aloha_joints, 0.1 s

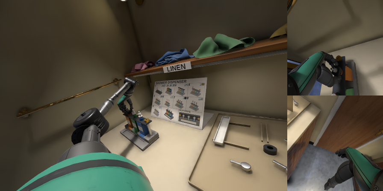R joints 37 54 -10 144 47 -101 46, 448 -217 93, 0 0 -100, 100 1 0, 96, tips 15 -12 123, 21 106 124, 4 106 125, -13 107 122, -28 104 102. L joints 78 95 -47 59 48 -104 88, 290 810 158, 2 0 -100, 67 -74 2, 31, tips 15 -23 124, 24 -68 125, 6 -70 125, -10 -40 66, -21 -39 59. Torso joints 122. Base. Head 67 9. Camera 176 86 438, 32 91 -27, 88 -39 -27
[1.367, 1.656, -0.822, 1.036, 0.830, -1.819, 1.536, 0.32, 0.015, -0.023, 0.124, 0.024, -0.068, 0.125, 0.006, -0.070, 0.125, -0.010, -0.040, 0.066, -0.021, -0.039, 0.059, 0.646, 0.946, -0.170, 2.510, 0.820, -1.769, 0.810, 1.00, 0.015, -0.012, 0.123, 0.021, 0.106, 0.124, 0.004, 0.106, 0.125, -0.013, 0.107, 0.122, -0.028, 0.104, 0.102, 0.122, 0.000, 0.000, 0.000, 1.169, 0.166]

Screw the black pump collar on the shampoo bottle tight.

[1.376, 1.593, -0.769, 0.963, 0.752, -1.894, 1.566, 0.28, 0.015, -0.022, 0.124, 0.024, -0.064, 0.125, 0.006, -0.065, 0.125, -0.010, -0.040, 0.066, -0.021, -0.039, 0.059, 0.642, 0.948, -0.165, 2.512, 0.823, -1.769, 0.810, 1.00, 0.015, -0.012, 0.123, 0.021, 0.106, 0.124, 0.004, 0.106, 0.125, -0.013, 0.107, 0.122, -0.028, 0.104, 0.102, 0.122, 0.000, 0.000, 0.000, 1.168, 0.166]
